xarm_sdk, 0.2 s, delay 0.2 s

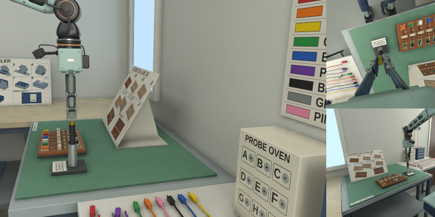R 440 -69 176, 0 0 -100, 0 100 0, 16. Base. Camera 396 -974 374, 33 92 -20, 94 -33 3
arm.set_servo_cartesian([439.9, -69.1, 175.7, 180.0, 0.2, -179.7])
arm.set_gripper_position(96)
base.move(0.0, 0.0, 0.0)

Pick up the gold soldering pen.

arm.set_servo_cartesian([440.1, -49.3, 253.4, 180.0, 0.3, -179.7])
arm.set_gripper_position(0)
